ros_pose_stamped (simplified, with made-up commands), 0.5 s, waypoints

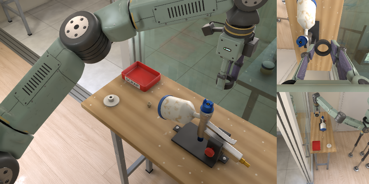R 758 -316 231, 0 0 -100, 100 -6 1, 44. Base. Camera 219 -448 714, 54 44 -72, 59 -80 -5
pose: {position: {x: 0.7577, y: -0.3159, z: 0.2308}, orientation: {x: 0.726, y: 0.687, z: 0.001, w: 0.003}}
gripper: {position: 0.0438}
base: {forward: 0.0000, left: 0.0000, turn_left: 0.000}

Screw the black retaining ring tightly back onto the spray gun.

pose: {position: {x: 0.6862, y: -0.3068, z: 0.2344}, orientation: {x: 0.719, y: 0.695, z: -0.001, w: -0.002}}
gripper: {position: 0.0347}
base: {forward: -0.0003, left: 0.0003, turn_left: 0.000}
